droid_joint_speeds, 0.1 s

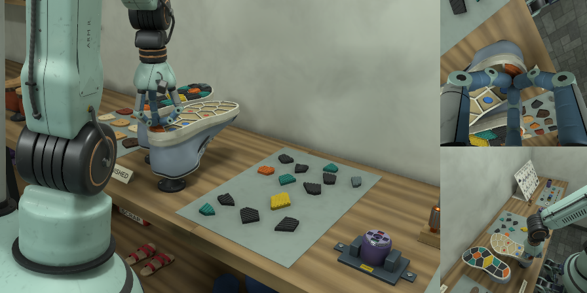R joints -32 -10 131 -7 50 -88, 246 155 175, 0 0 -100, -56 83 0, 5, tips 0 -12 132, 8 4 131, -9 5 131. Torso joints 183. Base. Camera -301 -620 542, 63 66 -41, 72 -70 0

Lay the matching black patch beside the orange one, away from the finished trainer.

[0.47, -0.14, 0.01, 0.03, 0.04, -0.86, 0.70, 0.000, 0.000, 0.000, 0.000, 0.000, 0.000, 0.000, 0.000, 0.000, 0.001, 0.000, 0.000, 0.00]
